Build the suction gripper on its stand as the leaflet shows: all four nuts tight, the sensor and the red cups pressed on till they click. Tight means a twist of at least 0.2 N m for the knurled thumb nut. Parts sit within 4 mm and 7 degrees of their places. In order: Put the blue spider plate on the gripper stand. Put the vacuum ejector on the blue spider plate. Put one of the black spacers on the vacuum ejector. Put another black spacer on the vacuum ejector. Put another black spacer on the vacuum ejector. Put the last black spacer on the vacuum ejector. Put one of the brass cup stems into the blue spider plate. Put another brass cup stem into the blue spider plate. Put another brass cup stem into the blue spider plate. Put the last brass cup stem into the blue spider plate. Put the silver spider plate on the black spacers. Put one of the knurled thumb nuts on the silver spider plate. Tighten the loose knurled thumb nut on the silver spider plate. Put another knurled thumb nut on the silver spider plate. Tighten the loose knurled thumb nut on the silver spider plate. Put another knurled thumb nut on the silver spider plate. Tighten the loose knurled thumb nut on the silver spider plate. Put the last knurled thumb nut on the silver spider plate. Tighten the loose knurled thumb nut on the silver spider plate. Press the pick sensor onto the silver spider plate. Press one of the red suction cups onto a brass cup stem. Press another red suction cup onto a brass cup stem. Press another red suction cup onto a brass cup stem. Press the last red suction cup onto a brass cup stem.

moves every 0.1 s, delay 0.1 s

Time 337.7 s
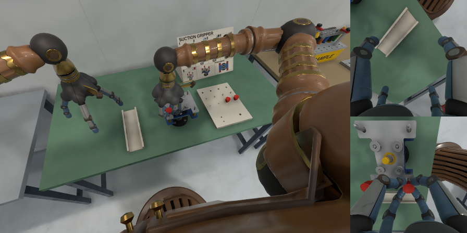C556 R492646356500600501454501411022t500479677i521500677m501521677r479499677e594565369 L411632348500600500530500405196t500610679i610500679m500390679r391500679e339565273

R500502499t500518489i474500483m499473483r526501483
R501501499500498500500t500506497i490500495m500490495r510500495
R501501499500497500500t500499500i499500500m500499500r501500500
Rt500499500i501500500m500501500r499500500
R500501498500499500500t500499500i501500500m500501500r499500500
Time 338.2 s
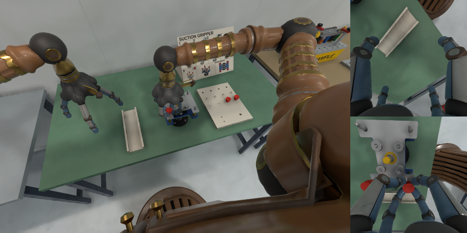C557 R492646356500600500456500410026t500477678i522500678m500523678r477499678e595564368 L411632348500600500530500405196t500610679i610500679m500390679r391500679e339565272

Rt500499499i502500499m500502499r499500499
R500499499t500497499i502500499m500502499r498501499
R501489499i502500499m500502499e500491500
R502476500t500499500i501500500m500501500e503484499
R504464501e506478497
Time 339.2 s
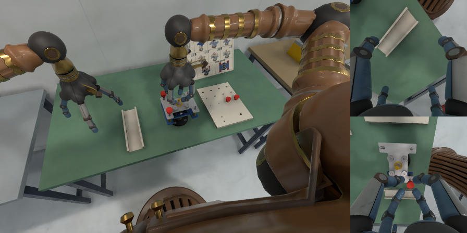C557 R504626362500600500457500410037t500472679i528500678m500528679r472499678e606552362 L411631348500600500530500405196t500610679i610500679m500390679r391500679e339565272

R546516523t500499500m500501500e538513475
R545517522e534513475
R544516522e531510475
R544517522500501499500e527509476
R544517523e524508477
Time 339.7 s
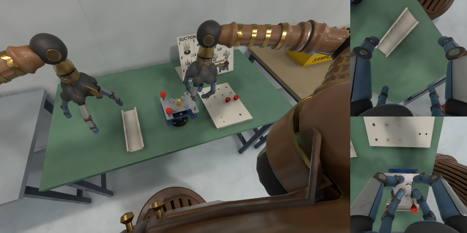C557 R529636375500600499456499410039t500471679i530500679m500529679r471499679e627559346 L411632348500600500530500405196t500610679i610500679m500390679r391500679e339565272

R544516523e523510477
R544515522e519509479
R544517521501501499500e518510480
R544517522e515509481
R544516522e512507484
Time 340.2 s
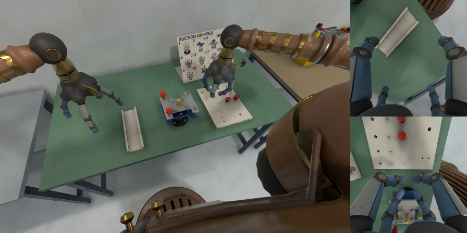C557 R554646388500600499455499411039t500471679i530500679m500529679r471499679e640564333 L411632348500600500530500405196t500610679i610500679m500390679r391500679e339565272

R543516522501501500500e510508486 Le502503502
R543517522e507509489
R540522521e504512493
R536527518e503516494
R526531512e499518499
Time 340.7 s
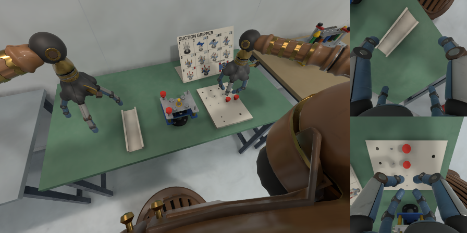C557 R578657401499600499454499411039t500471679i530500679m500529679r471499679e646569324 L410631348500600500530500405196t500610679i610500679m500390679r391500679e338566272

R515535507e496520503
R506530503
R500521500
R499511498
hold
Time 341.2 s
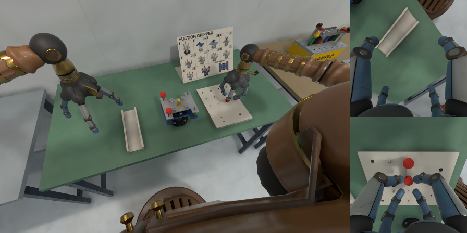C557 R584673404500600499454499411039t500471679i530500679m500529679r471499679e646578323 L410632348500600500530500405196t500610679i610500679m500390679r391500679e338566272

hold
hold
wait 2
R498498499
hold
hold
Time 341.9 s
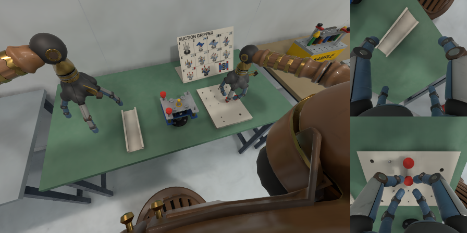C557 R584673404500600500454500411039t500471679i530500679m500529679r471499679e646579323 L410632348500600500530500405196t500610679i610500679m500390679r391500679e338566272

hold
R499507499
R499514499
R499516499
R500513499t500502500i498500500m500497500r502501500
R500509498t500508500i492500500m500492500r508501500
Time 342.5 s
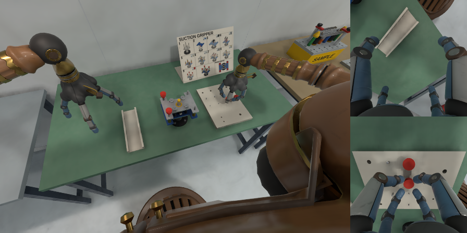C557 R583678405500600500454500411039t500471679i530500679m500529679r471499679e645582324 L410632348500600500530500405196t500610679i610500679m500390679r391500679e338566272

R499504498t500511500i489500500m500489500r511500500
Rt500503499i495500498m500495498r505500498
R499499499t500511494i484500491m500483490r517500491
Rt500520486i471500480m500470479r530500480
Rt500519488i473500483m499472482r528500482
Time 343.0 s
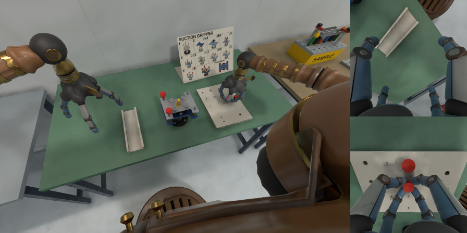C557 R583681405500600500454500411025t500477678i523500678m500522678r478500678e644584324 L410632348500600500530500405196t500610679i610500679m500390679r391500679e338566272

Rt500516490i476500486m499476486r524500485
Rt500515492i478499487
Rr521501487
R500497499r522501487
R500489499
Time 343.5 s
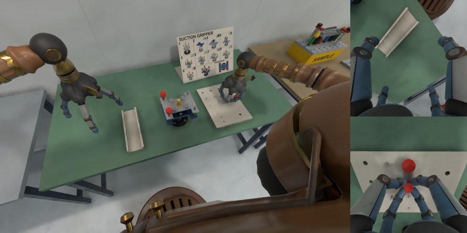C557 R583681405500600500454500411020t500480677i520500676m500519676r480499676e644584323 L410632348500600500530500405196t500610679i610500679m500390679r391500679e338566272

R499478498e500486504
R496466498
R492459497
R483458496t500518489i475499485m500475485r526501484
R474460495t500521487i472499482m500471481r529501480e493478514
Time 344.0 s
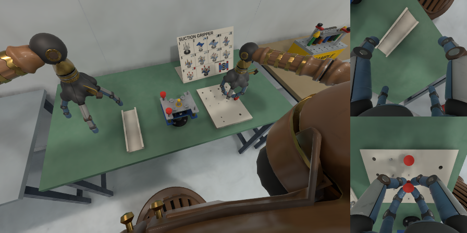C557 R582668404500600501454501411022t500478678i521500677m500520677r479500678e646576323 L410632348500600500530500405196t500610679i610500679m500390679r391500679e338566272

R466466494t500524485i468499479m499468478r533501477
R459472492t500525484i466499477m499466477r535501476
R456478491
R455481491e479491527
R454483491
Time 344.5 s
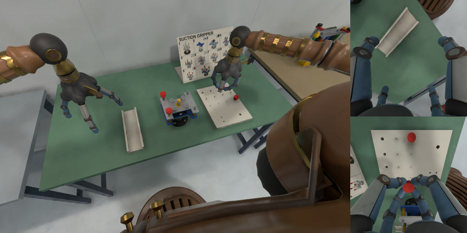C557 R563651401500600501454501411023t500478678i522500677m500521677r479500678e641568332 L410632348500600500530500405196t500610679i610500679m500390679r391500679e339566272

R454482491
R454482491
R454482491e472491528 Le500501501
R454482491e471490527
R454485491e470493526
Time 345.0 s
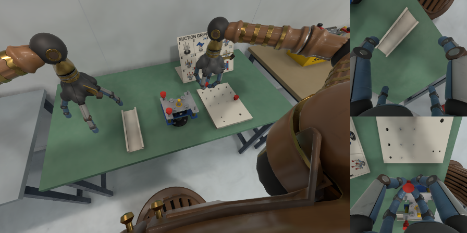C557 R537641397500600500454500411023t500478678i522500677m500521677r479500678e628563345 L411632348500600500530500405196t500610679i610500679m500390679r391500679e339566272

R458494491
R464503492t500523485i469499480m499469479r532500478
R478511495t500521487i473499483m499472482r528500481
R491515497t500518490i477499487m499476486r525500485
R498510498
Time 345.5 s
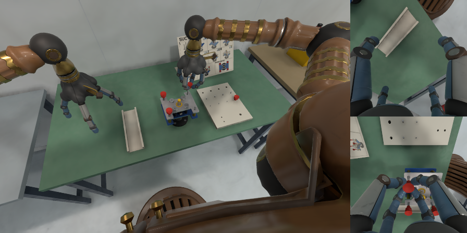C557 R518640393501600500454500411023t500478678i522500677m500521677r479500678e615563356 L411632348500600500530500405196t500610679i610500679m500390679r391500679e339566272

Rt500518489i477499486
hold
hold
hold
hold
R499500499
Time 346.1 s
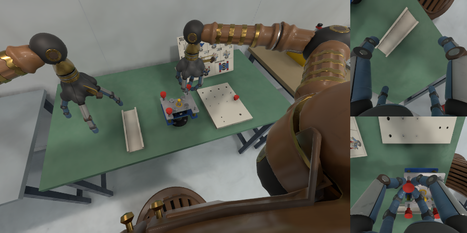C557 R517643393500600500454500411024t500478678i522500677m500521678r479500678e615565357 L411632348500600500530500405196t500610679i610500679m500390679r391500679e339566272

R499502499
R500503498
R500503498
R500504499t500519488i475498485m500474484r527500483
R500506499t500522486i471498482m500471481r530500480
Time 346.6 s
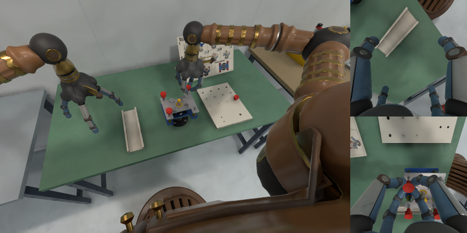C557 R517644393500600500454500411023t500478678i522500677m500521678r479500678e615565357 L411632348500600500530500405196t500610679i610500679m500390679r391500679e339566272

R500499499t500525483i467498477m500466476r535500475
Rt500525484m500466477
hold
hold
hold
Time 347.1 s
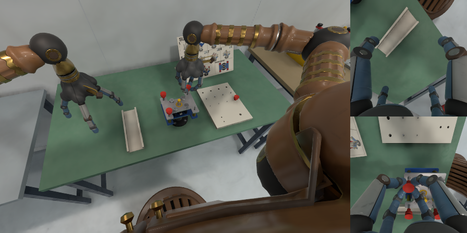C557 R517644393500600500454500411023t500478677i522500677m501521677r479500677e614565357 L411632348500600500530500405196t500610679i610500679m500390679r391500679e339566272

hold
R500498499t500524485i469498480m499468479r533500478
R500497499t500518489i476498486m499476485r525500484
R500497499t500518490i477498487m499477486r525500485
hold
hold
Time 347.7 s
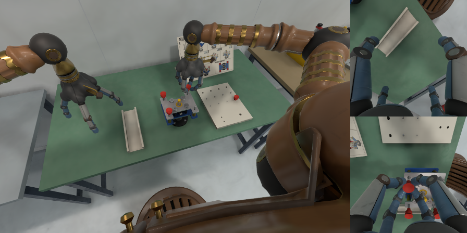C557 R517643393500600500454500411023t500478677i522500677m500521678r479500678e615565357 L411632348500600500530500405196t500610679i610500679m500390679r391500679e339566272

hold
hold
hold
R501499498
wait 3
R500500499
R501500499
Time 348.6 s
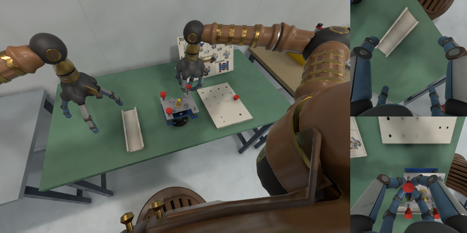C557 R517643393500600500454500411024t500478678i522500677m500521677r479500678e615565357 L411632348500600500530500405196t500610679i610500679m500390679r391500679e339566272

R501501499
R500502499
R500503499
R500503499
R500503499
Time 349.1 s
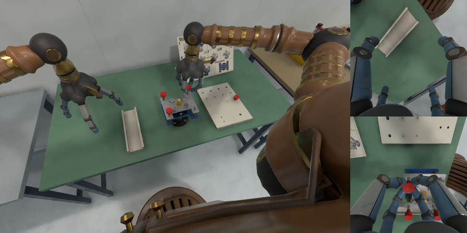C557 R517645393500600500454500411024t500478678i522500677m500521677r479500678e615566356 L411632348500600500530500405196t500610679i610500679m500390679r391500679e339566272

R500503498
R500502498
Rt500521487i473498483m500473483r528499481
R500502499t500524485i470498480m500470480r532499478
Rt500526483i466499477m500467477r535499475
Rm499467478
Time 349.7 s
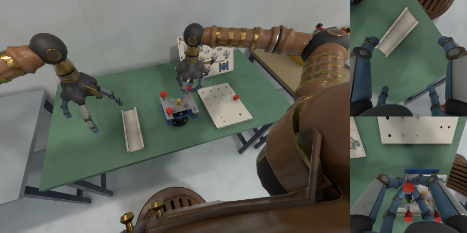C557 R517646393500600500454500411023t500478677i522500677m501521677r479500677e615567357 L411632348500600500530500405196t500610679i610500679m500390679r391500679e339566272

R500503498
R500505498
R500507499
R500509499
R500511499t500524485i465500476m500465476r534500476
R501512498
R501513498
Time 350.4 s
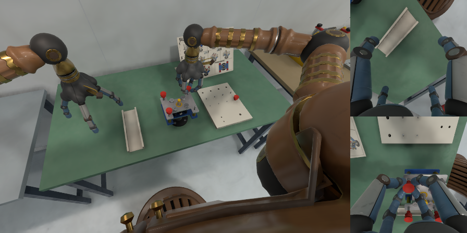C556 R517646394500600501454501411023t500478677i522500677m501521677r479500677e615568357 L411632348500600500530500405196t500610679i610500679m500390679r391500679e339566273

hold
hold
R500507499
R500502499t500519489i473500483m500473483r527500483
R501501498499498500500t500507497i490500495m500490495r510500495
R501501498500497500500t500499500i499500500m500499500r501500500
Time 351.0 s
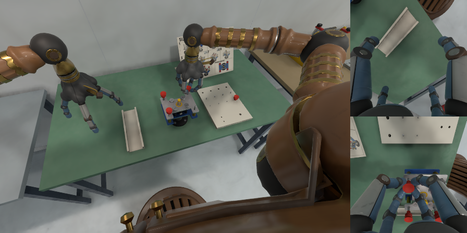C556 R517646393500600500454500411023t500478677i522500677m501521677r479500677e615567357 L411632348500600500530500405196t500610679i610500679m500390679r391500679e339566272

R500501498500498500500t500499500i501500500m500501500r499500500
Rt500498499i501500499r499500499e497499502
Rt500498499i502500499m500502499r499500499
R500499499t500498499m500502499r498500499
R500488498t500498500i502500500r498500500
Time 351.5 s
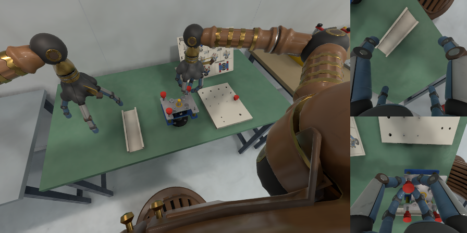C557 R517647393500600500457500410029t500475677i524501677m500523677r476499677e615567357 L411632348500600500530500405196t500610679i610500679m500390679r391500679e339566272

R501476499t500500501
R504464500t500499501i502500501m500503501r497500501e501479499
R510459500t500498501i503500501m500504501r497500501
R526469503t500497501i503499502m500504502r497500502
R541487507r497500501
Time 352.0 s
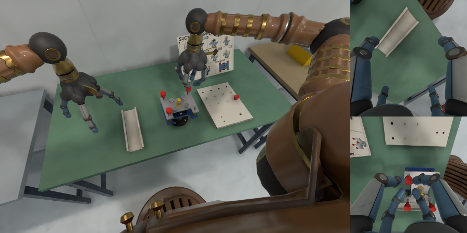C557 R519632393500600500456500410034t500473678i527501677m500527677r473499677e617558355 L411631347500600500530500405196t500610679i610500679m500390679r391500679e339565272

R548506509e527503478
R548518509500501500500m500501500
R546523508
R545524508500501499500
R545523508e518511481
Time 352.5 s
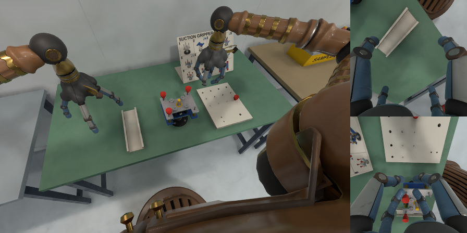C557 R543636398499600500456500410039t500471679i529500679m500529679r470499678e632562342 L411632348500600500530500405196t500610679i610500679m500390679r391500679e338566272

R545523508e517510480
R546523507e516511480
R546524507500501500500e514513481
R545523508e513513481
R545523508e510513484
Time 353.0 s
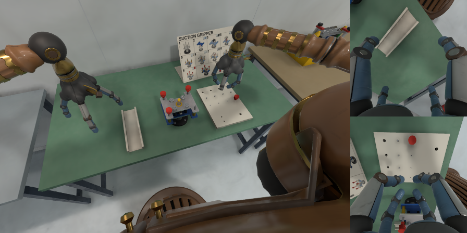C557 R569649403500600499455499411039t500471679i529500679m500530679r470499678e642568329 L411631348500600500530500405196t500610679i610500679m500390679r391500679e339565272

R544524507501501499500e509513485
R543525507e508512486
R537527507e504513491
R530529505
R518526503
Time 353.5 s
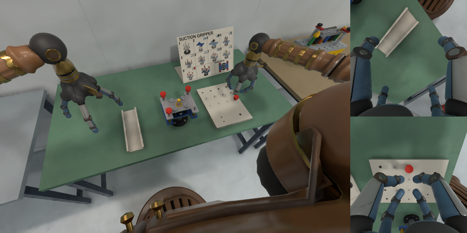C557 R593664408500600499454499411039t500471679i529500679m500530679r470499678e647575321 L410632348500600500530500405196t500610679i610500679m500390679r391500679e338566272

R507521500
R501510499
hold
hold
hold
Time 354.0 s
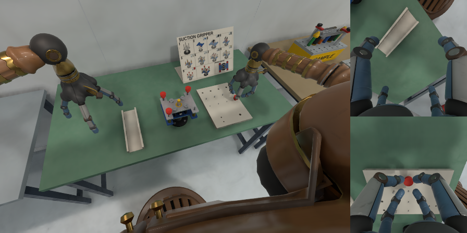C557 R598674409500600500454500411039t500471679i529500679m500530679r470499678e647581319 L410632348500600500530500405196t500610679i610500679m500390679r391500679e338566272

R499507499
R499515499
R499516499
R500513499t500502500i497500499m500498500r502501500
R499508498t500508500i491500499m500492500r507501500e498502503
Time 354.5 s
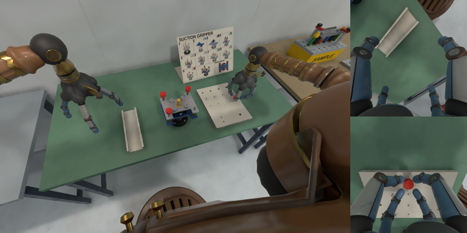C557 R598679409500600500454500411039t500471679i529500679m500530679r470499678e647584320 L410632348500600500530500405196t500610679i610500679m500390679r391500679e338566272

R499504498t500511500i489500500m500489500r511500500
Rt500502499i497500499m500497499r503500499
Rt500509494i485500491m500485491r515500491
Rt500519487i472500481m500471481r528500481
Rt500525484i465501475m500464475r535500475
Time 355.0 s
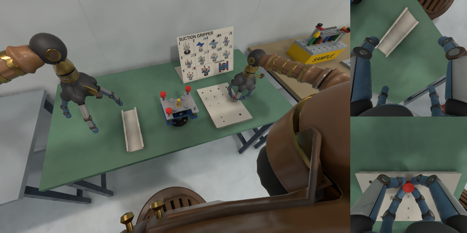C557 R598681409500600500454500411026t500478678i522499678m500523678r477500678e646584320 L410632348500600500530500405196t500610679i610500679m500390679r391500679e338566272

Ri467501477m500466477r534500477
Rt500522486r533500478
Rt500520487i470501479r531500479
R500497499m500469479
R499488499
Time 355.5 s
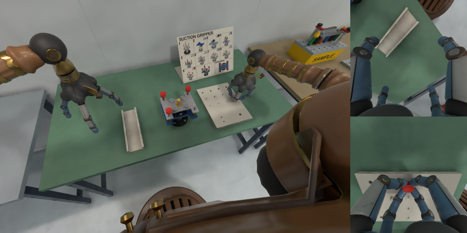C557 R598682409500600500454500411018t500481676i518499676m500519676r480500676e646584320 L410632348500600500530500405196t500610679i610500679m500390679r391500679e338566272

R498477498
R495465496
R491458494
R482458488e502477502
R473462483e500480504
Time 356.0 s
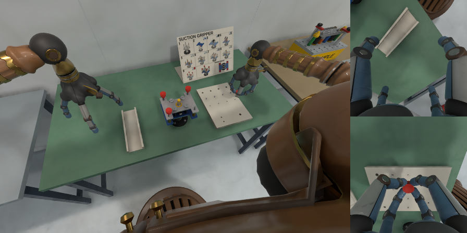C557 R596668408500600500454500411020t500480676i519499676m501520677r479500676e648578319 L410632348500600500530500405196t500610679i610500679m500390679r391500679e338566272

R465470480m499467477e498485506
R460478477e497490507
R458482475r534500477e494493511
R458484475e492494514
R457485474e491497515
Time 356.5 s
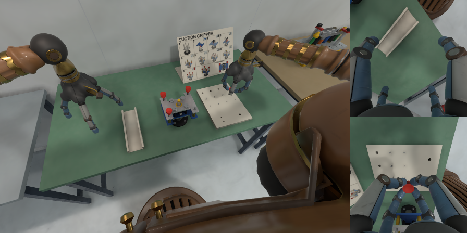C557 R577653397501600501454501411022t500480677i520499677m501521677r478500677e648569321 L410632348500600500530500405196t500610679i610500679m500390679r391500679e338566272

R457484474e490497516
R457484475e488495519
R457486474e485495522
R458486474e484494523
R458484475e483493524
